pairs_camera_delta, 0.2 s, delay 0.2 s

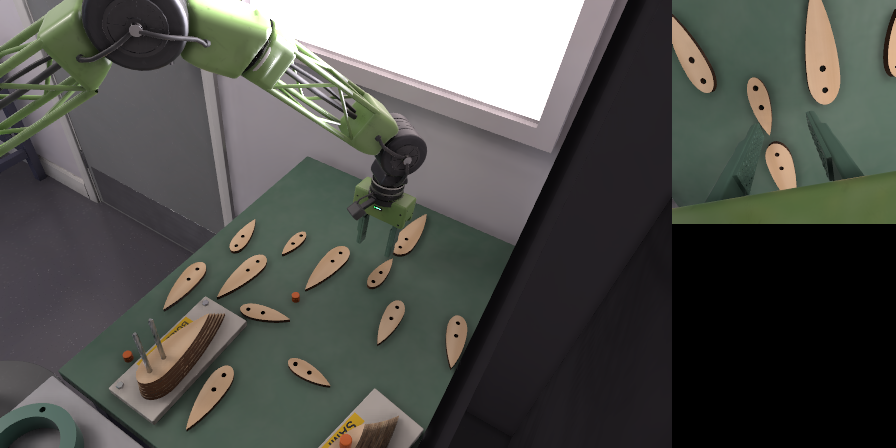R 80 46 1069, -11 78 62, -84 -41 36, 56. Camera 827, 4 -71 -70

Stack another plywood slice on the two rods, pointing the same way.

position x=+58 y=-13 z=+42 rotation rx=+5.5 ry=+2.8 rz=-2.5
